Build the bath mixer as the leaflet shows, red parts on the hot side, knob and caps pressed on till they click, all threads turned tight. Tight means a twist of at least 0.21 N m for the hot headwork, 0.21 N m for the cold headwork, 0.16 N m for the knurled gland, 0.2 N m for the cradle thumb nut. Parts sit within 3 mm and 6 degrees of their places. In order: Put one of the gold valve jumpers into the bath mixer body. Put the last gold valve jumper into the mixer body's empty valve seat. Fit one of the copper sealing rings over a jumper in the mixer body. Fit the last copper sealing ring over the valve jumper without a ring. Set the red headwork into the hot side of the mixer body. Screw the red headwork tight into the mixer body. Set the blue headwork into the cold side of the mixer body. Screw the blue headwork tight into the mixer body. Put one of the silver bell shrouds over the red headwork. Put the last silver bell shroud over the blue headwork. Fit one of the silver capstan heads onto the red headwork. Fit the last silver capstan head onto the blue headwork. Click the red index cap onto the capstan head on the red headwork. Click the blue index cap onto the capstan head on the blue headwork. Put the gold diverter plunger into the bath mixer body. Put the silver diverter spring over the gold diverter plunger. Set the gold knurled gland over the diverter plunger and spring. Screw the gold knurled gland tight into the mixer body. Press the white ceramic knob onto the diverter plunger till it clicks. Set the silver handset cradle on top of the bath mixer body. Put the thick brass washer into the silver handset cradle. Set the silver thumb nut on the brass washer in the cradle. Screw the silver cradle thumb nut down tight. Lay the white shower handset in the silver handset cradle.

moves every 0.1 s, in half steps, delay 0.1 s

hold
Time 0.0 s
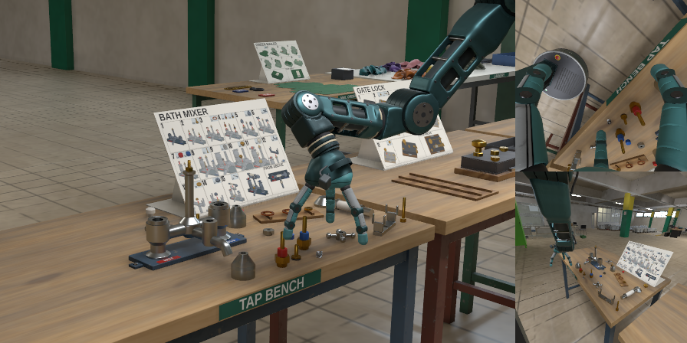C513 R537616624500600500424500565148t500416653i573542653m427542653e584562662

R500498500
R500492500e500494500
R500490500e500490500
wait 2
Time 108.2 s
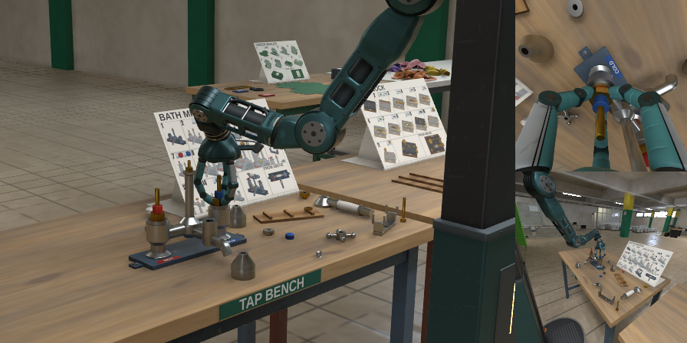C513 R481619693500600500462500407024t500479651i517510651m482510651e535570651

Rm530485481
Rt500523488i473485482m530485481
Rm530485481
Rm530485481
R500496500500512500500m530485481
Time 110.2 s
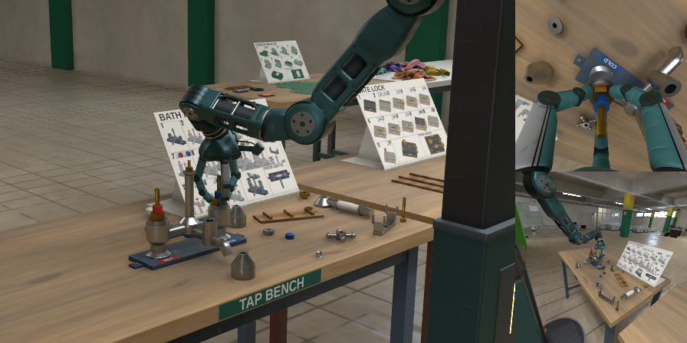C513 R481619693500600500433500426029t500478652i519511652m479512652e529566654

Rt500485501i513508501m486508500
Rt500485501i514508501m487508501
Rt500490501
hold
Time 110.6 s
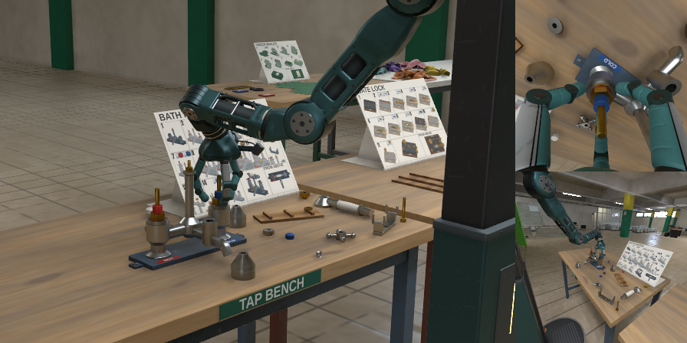C513 R481619693500600500433500426055t500464652i530517652m469518652e529566654

hold
hold
hold
R500490500500494500500
R500476500500484500500
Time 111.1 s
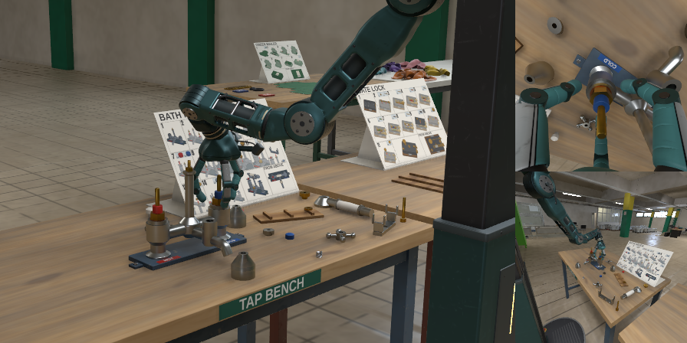C513 R481619693500600500433500426064t500460652i535520652m465520653e529566654

R500462500500474500500
R500452500500466500500
R502446499500462500500
R502444499500462500500
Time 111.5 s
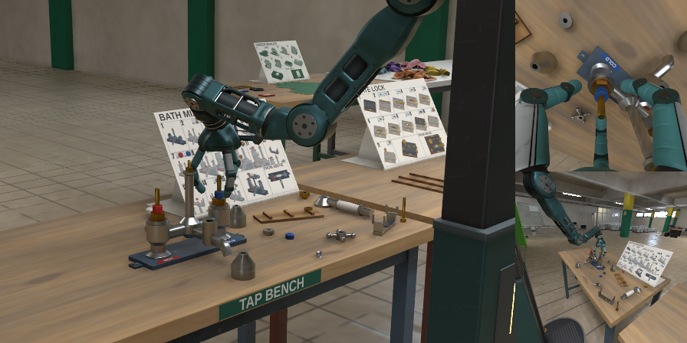C513 R481612693500600500446500416064t500460652i535520652m465520653e530567653

R503456508500468500500
R507478519500478500500
R515504542499490498500
R522528569
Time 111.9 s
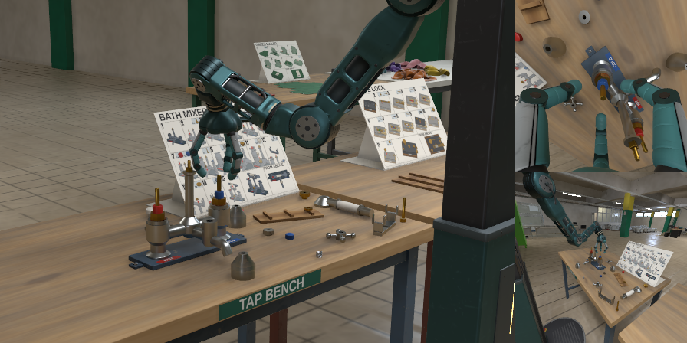C513 R481603695500600500467500406064t500460652i535520652m465520653e532568653

R526548586
R524560593498500501500
R521566590501498502500
R519570584501496502500
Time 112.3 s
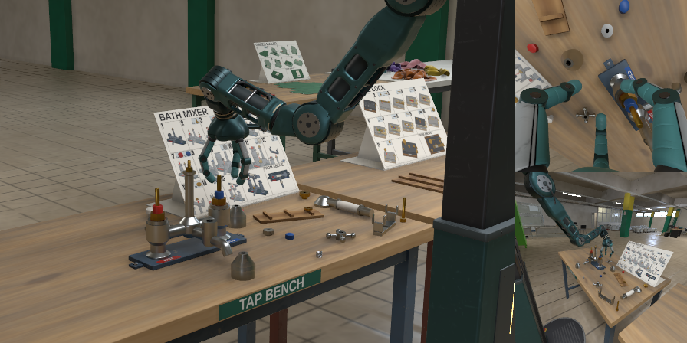C513 R486612711501600498468499405064t500460652i535520652m465520653e534567660

R516570571503496501500
R515560556503496503500
R510544535
R505520515
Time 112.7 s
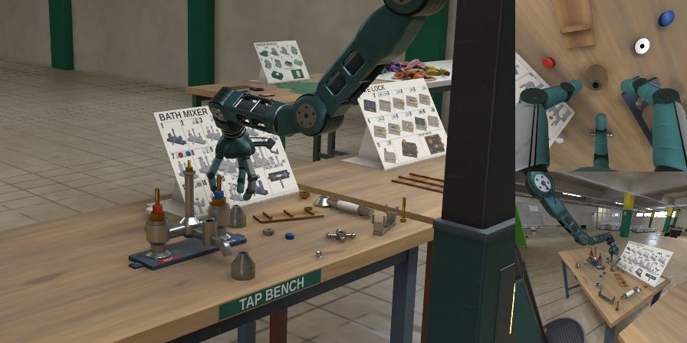C513 R490626726501600498471499404065t500460652i535520652m465520653e535564668

hold
hold
R497500499502500499500
hold
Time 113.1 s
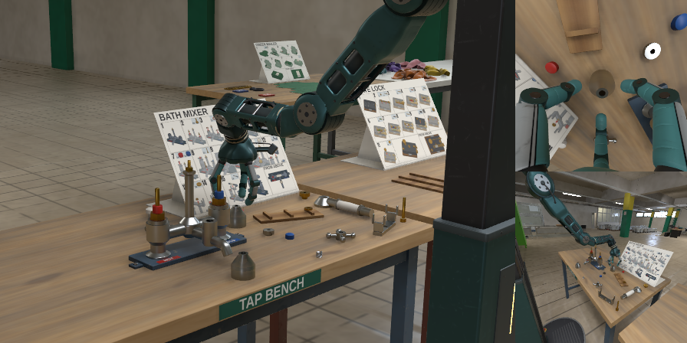C513 R491628728500600499471499404065t500460652i535520652m465520653e535564669

hold
R499514498
R501532496
R501548496
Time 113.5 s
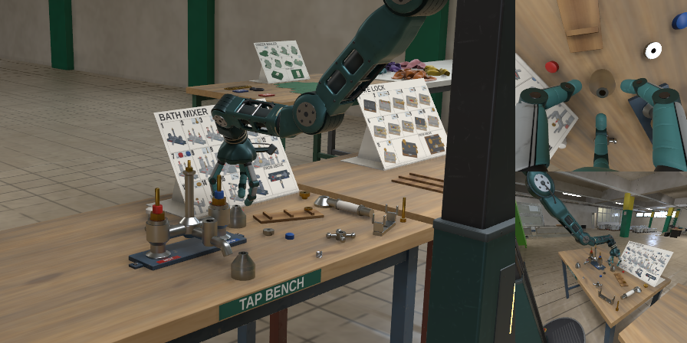C513 R490629728500600500471500404065t500460652i535520652m465520653e535564668

R499552498
R500550500
R500540500
R500522500
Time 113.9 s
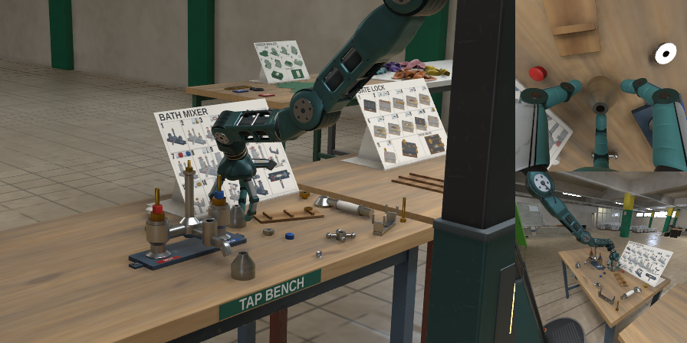C513 R490640727500600500471500404065t500460652i535520652m465520653e533561670

R500508500
R500500500
hold
Rt500503500i498499500m503499500
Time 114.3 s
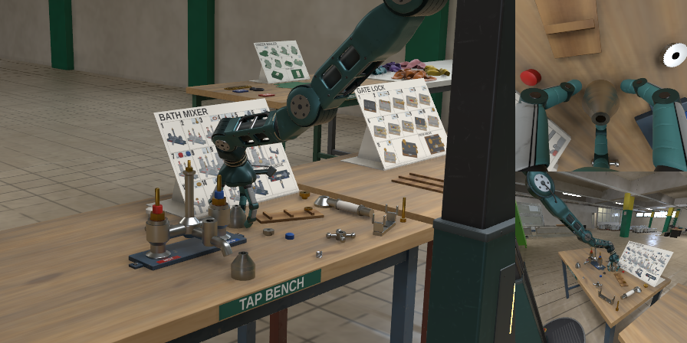C513 R490643727500600500471500404065t500460652i535520652m465520653e532560671

Rt500505500i496498500m504497500
Rt500505500
Rt500505500i496498500m504497500
Rt500505500i496498500m504497500
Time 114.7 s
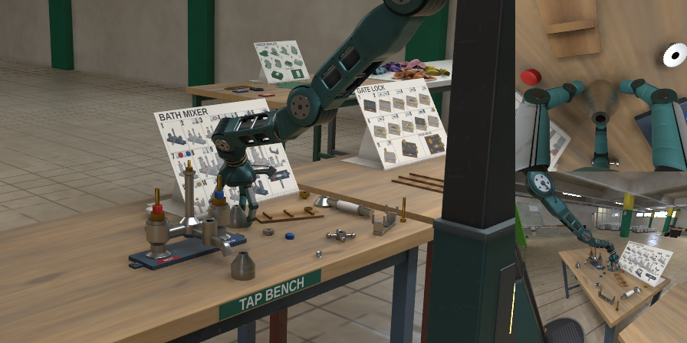C513 R490643727500600500471500404057t500464652i532519652m468518652e532560671

Rt500505500i496498500m504497500
Rt500505500i496498500m504497500
Rt500500499i496498500m501500500
Rt500499500i496498500
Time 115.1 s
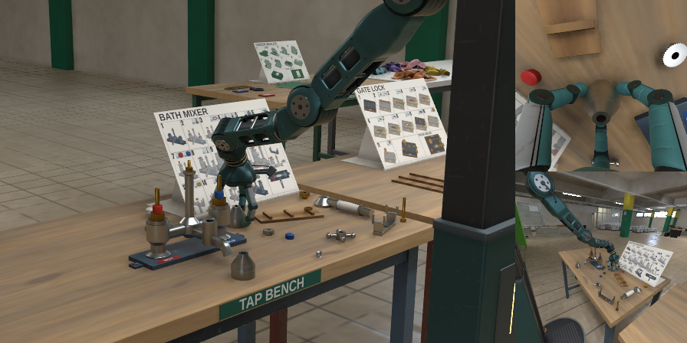C513 R490642727500600500471500404048t500469653i528516652m472516653e532560671

Rt500505499i496498499m505497498
Rt500511497i490494496m513493495
Rt500516495i483490493m519489492
Rt500515494i482490492m519489492
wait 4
R498500501
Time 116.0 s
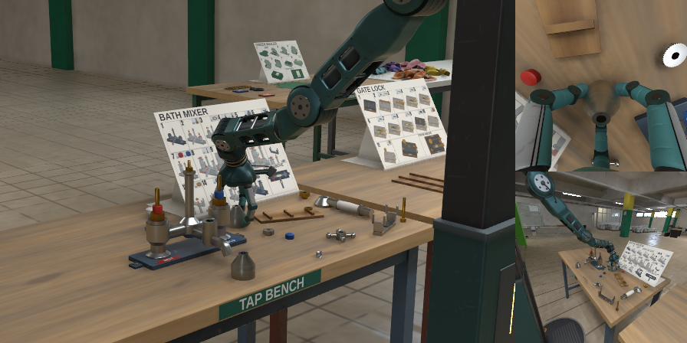C513 R490643727500600500471500404044t500470652i526515652m473516652e532560671

hold
hold
hold
R497476499
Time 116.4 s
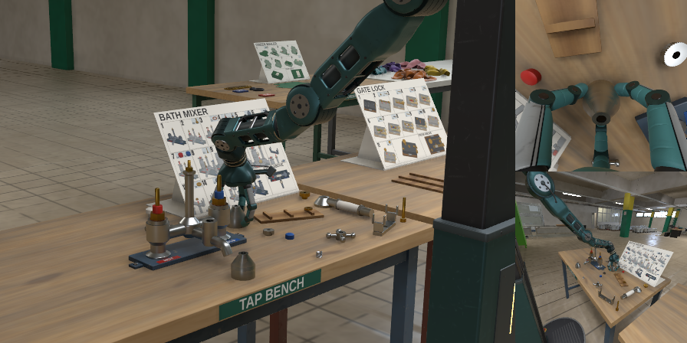C513 R490643727500600500471500404044t500470652i526515652m473516652e531560671

R490450495
R469434483
R449430469497502499500
R431428461
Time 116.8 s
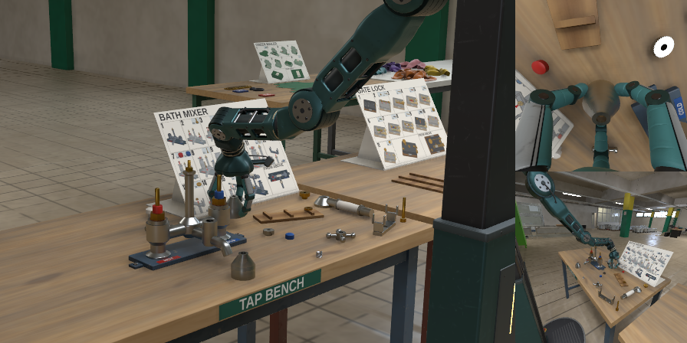C513 R487634726500600500471500404044t500470652i526515652m473516652e532562669

R423434457497500497500
R422438453497500499500
R424438453i483491493m519491493
R427440449i483491493m519491493
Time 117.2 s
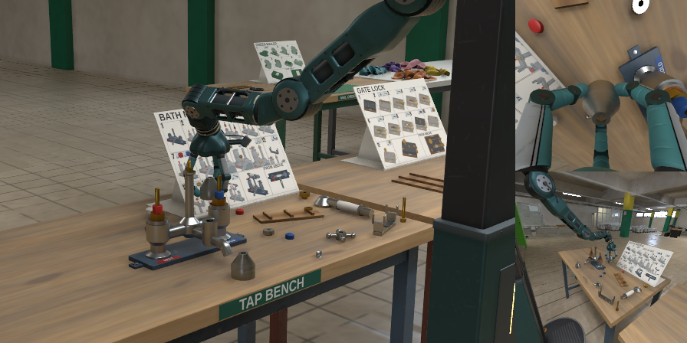C513 R472620717501600499471499404044t500470652i526515652m473516652e522555666

R430438444i483491493m519491493
R433440437501500502500i483491493m519491493
R438444431i483491493m519491493
R446450424501500502500i483491493m519491493
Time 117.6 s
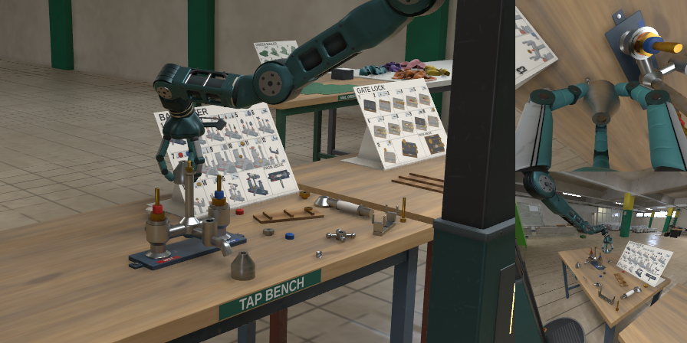C513 R457608705500600499470499405044t500470652i526515652m473516652e512546662

R455456414i483491493m519491493
R469464405501500502500i483491493m519491493
R479476399t500515495i483491493m519491493
R493492394500498500500i483491493m519491493
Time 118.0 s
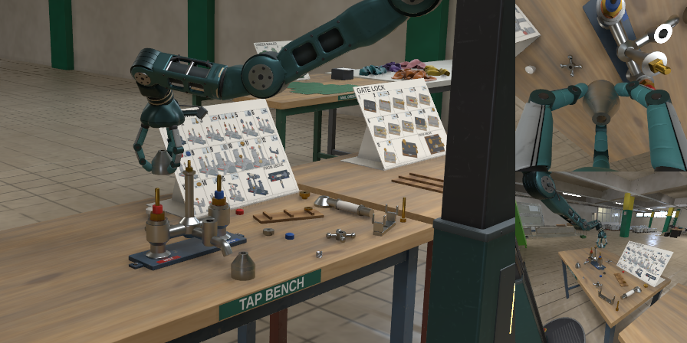C513 R447598688499600500470500405044t500470652i526515652m473516652e506543653

R501502396499498498500i483491493m519491492
R507510413i483491493m519491492
R509514435499498498500i483491493m519491493
R508510468i483491493m519492493
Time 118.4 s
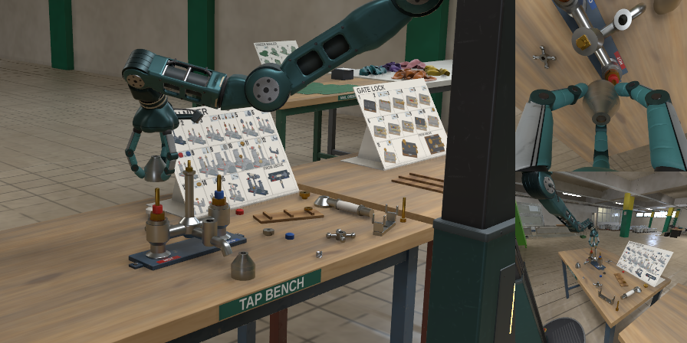C513 R447598667499600500471500404044t500470652i526515652m473516652e507548642

R503504490i483492493m519492493
Ri483492493m520492493
Ri483492493m520492493
Ri482492493m520492493
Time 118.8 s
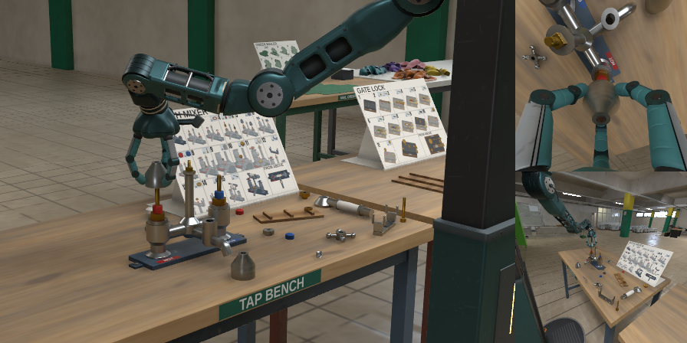C513 R448599662500600500472500404044t500470652i526515652m473516652e508549639

R502500499i482492493m520492492
R501502497501500502500i482492493m520492492
R502504499i482492493m520492492
R502508499i482492493m520492492
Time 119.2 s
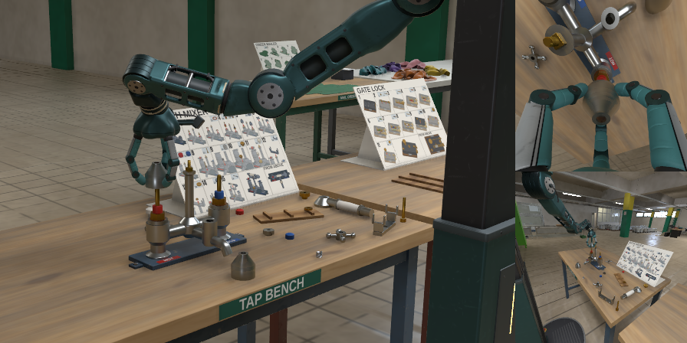C513 R448600662499600500472500404044t500470652i526515652m473516653e509550639

R500508500i482492493m520492492
R500510500i482492493m520492492
R500518500i482492493m520492492
R500532500i482492493m520492492
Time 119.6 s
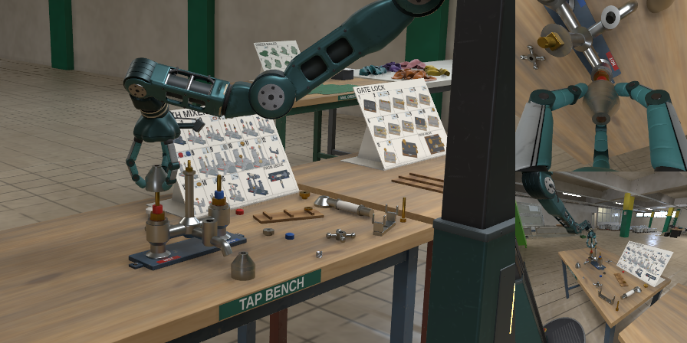C513 R448602662499600500472500404044t500470652i526515652m473516652e509550639

R500542500i482492493m520492492
R500548500i482492493m520492492
R502550499i482492493m520493492
R500550500i482492493m520493492
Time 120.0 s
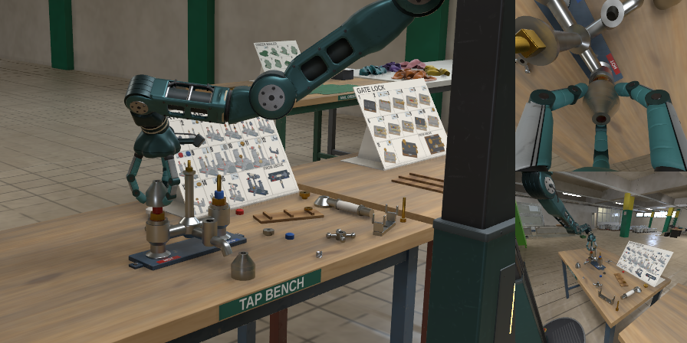C513 R448611662500600500472500404044t500470652i526515652m473516652e509550639

R500544500i482492493m520493492
R500536500i482492493m520493492
R500522500i482492493m520493492
Ri482492493m520493492
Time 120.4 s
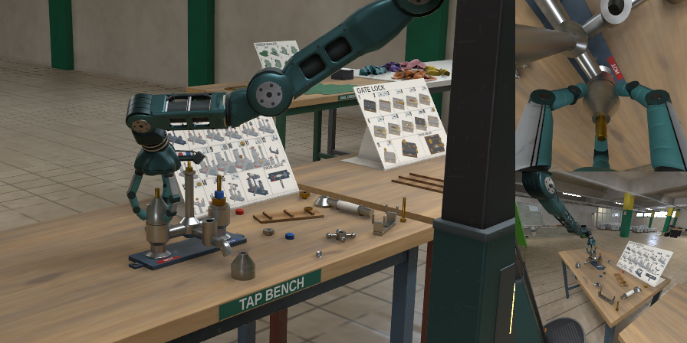C513 R448620662500600500472500404044t500470652i526515652m473515652e508549639

Ri482492493m520493492
Ri482492493m520493492
Rt500511496i487494495m515495495
Rt500504499i495498499m505498499
Rt500499500i501500500m499500500
Rt500499500
Rt500498500i501501500m499501500
Rt500498500i502501500m498501500
Rt500494500i505503500m495503500
Rt500492500i508504500m493504500
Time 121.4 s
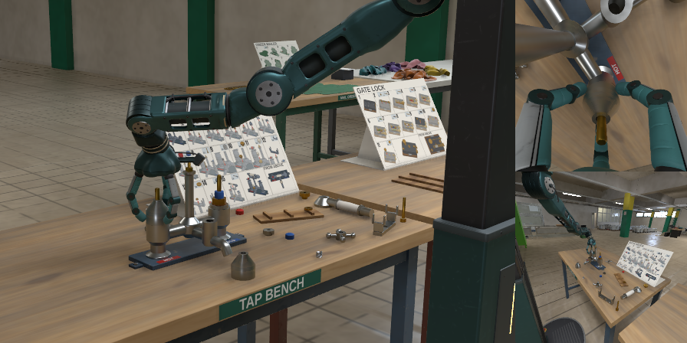C513 R448620662499600500472500404050t500467653i528516652m471517653e508549639

Ri506503500m495503500
hold
hold
hold
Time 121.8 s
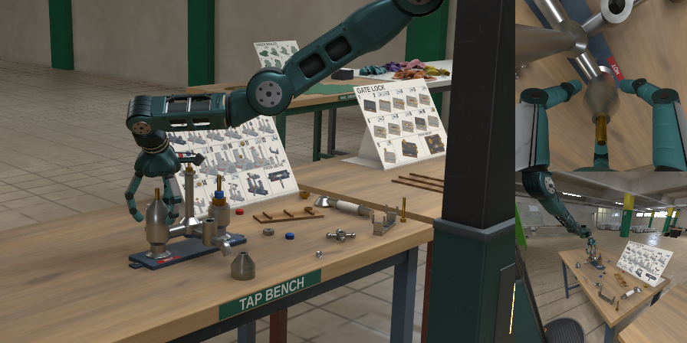C513 R448620662499600500472500404065t500459653i535520652m465520653e508549639

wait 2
R500494500
R500474500
R500452500
R502440499
R507440495499496503500
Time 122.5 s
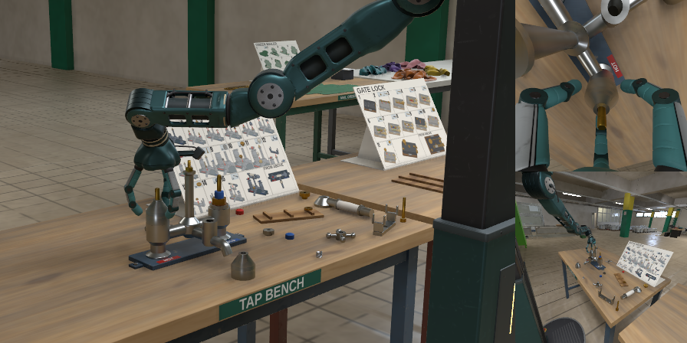C513 R448615662499600500472500404065t500459653i535520652m465520653e509550639

R521460476499490503500
R539486454501486502500
R557512440503486503500
R573528436503486503500
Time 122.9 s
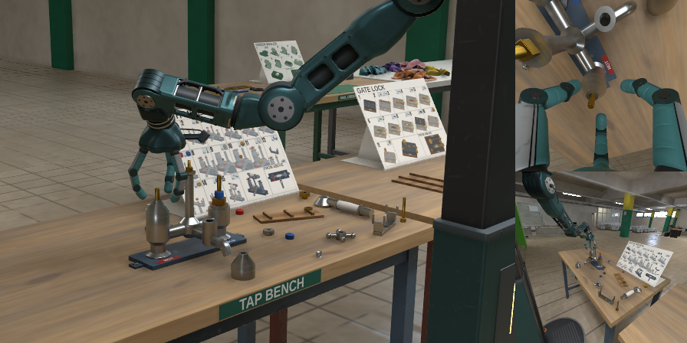C513 R452607658497600500478499403065t500459653i535520652m465520653e515557636

R583540447502490499500
R587546463499492498500
R589548475499494496500
R593550480498494494500
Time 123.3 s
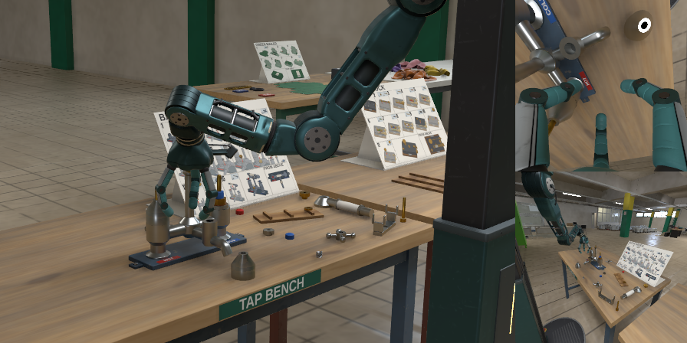C513 R468614647496600502485501401065t500459653i535520652m465520653e532571631

R592550478498494494500
R589548475499492496500
R575540478499494496500
R558532484499496496500
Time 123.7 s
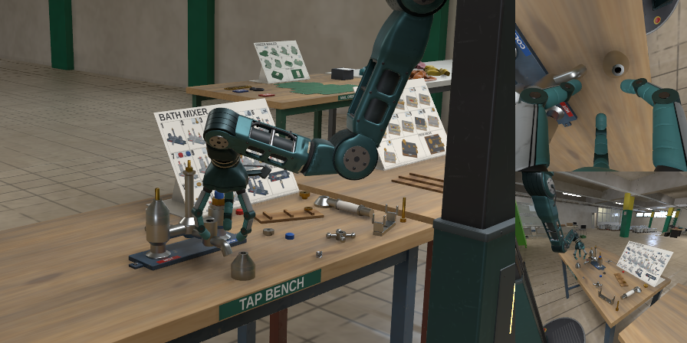C513 R487624642499600501490500400065t500459653i535520652m465520653e551579630

R531518491
hold
hold
hold
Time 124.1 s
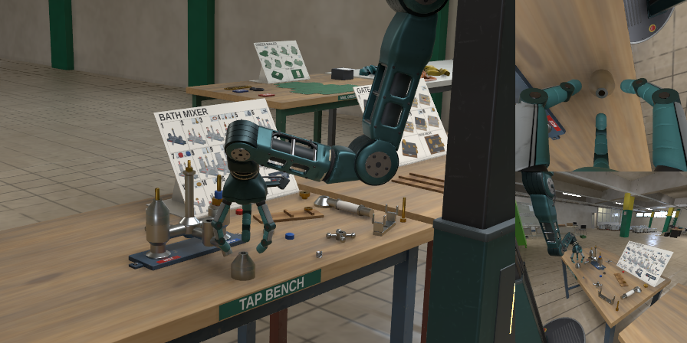C513 R496628640500600500492500400065t500459653i535520652m465520653e559581631

R499516498
R501532497
R501546497
R501552497
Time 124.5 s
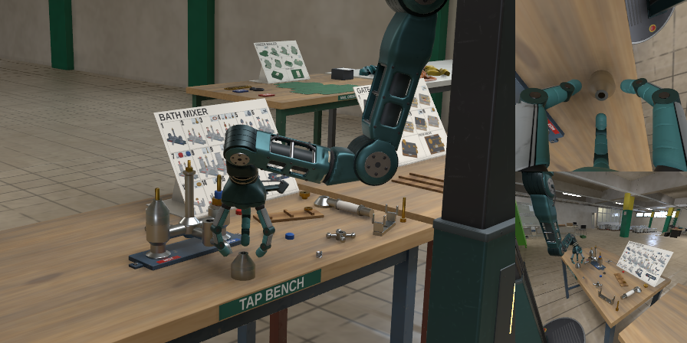C513 R495632639500600500492500400065t500459653i535520652m465520653e559581631

R500550500
R500540500
R500522500
R500508500
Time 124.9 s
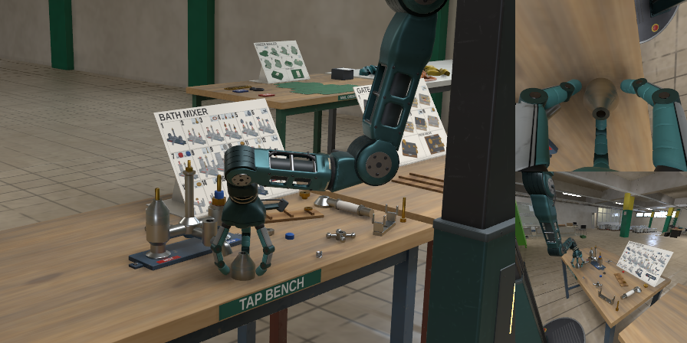C513 R495642639500600500492500400065t500459653i535520652m465520653e559581631

hold
hold
Rt500503500i498499500m503498500
Rt500505500i496498500m505497500
Rt500505500
